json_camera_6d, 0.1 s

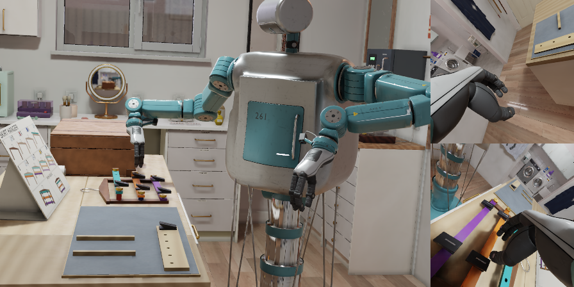R -291 73 2242, -5 99 15, 18 16 -97, 36, tips 15 21 124, 24 72 125, 6 72 125. L 217 147 1455, -5 99 15, 59 -9 81, 34, tips 15 -22 124, 23 -72 125, 7 -72 125. Base. Camera 530, 5 -99 -15
{"right": {"position": [-0.291, 0.073, 2.242], "rotation": [0.982, 0.023, 0.187, 0.181, 0.158, -0.971], "gripper": 0.036, "thumb": [0.015, 0.021, 0.124], "index": [0.024, 0.072, 0.125], "middle": [0.006, 0.072, 0.125]}, "left": {"position": [0.217, 0.147, 1.455], "rotation": [-0.809, -0.126, 0.574, 0.586, -0.090, 0.805], "gripper": 0.034, "thumb": [0.015, -0.022, 0.124], "index": [0.023, -0.072, 0.125], "middle": [0.007, -0.072, 0.125]}, "base": [0.000, 0.000, 0.000]}

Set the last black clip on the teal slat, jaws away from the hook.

{"right": {"position": [-0.283, 0.061, 2.216], "rotation": [0.982, 0.027, 0.187, 0.181, 0.151, -0.972], "gripper": 0.036, "thumb": [0.015, 0.021, 0.124], "index": [0.024, 0.073, 0.125], "middle": [0.006, 0.072, 0.125]}, "left": {"position": [0.217, 0.147, 1.454], "rotation": [-0.809, -0.126, 0.574, 0.586, -0.090, 0.805], "gripper": 0.034, "thumb": [0.015, -0.022, 0.124], "index": [0.023, -0.072, 0.125], "middle": [0.007, -0.072, 0.125]}, "base": [0.000, 0.000, 0.000]}
